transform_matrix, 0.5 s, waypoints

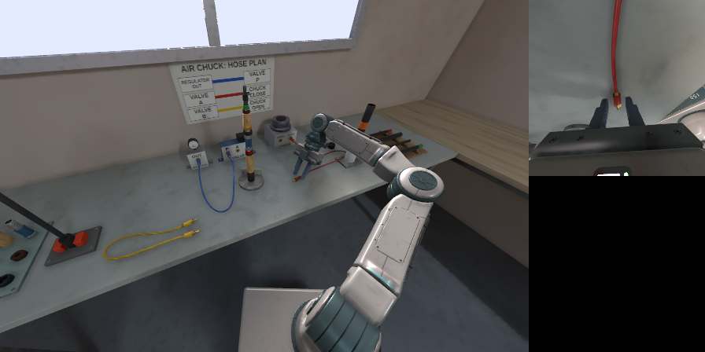R 567 17 28, -30 30 -91, -73 -68 1, 30. Base. Camera 6 152 540, 73 2 -68, 3 -100 0
matrix: 0.613 -0.733 -0.295 0.567 -0.667 -0.680 0.304 0.017 -0.424 0.010 -0.906 0.028; gripper: 0.030
base: 0.000 0.000 0.000

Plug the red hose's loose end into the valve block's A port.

matrix: 0.613 -0.733 -0.295 0.567 -0.667 -0.680 0.305 0.017 -0.424 0.010 -0.906 0.015; gripper: 0.000
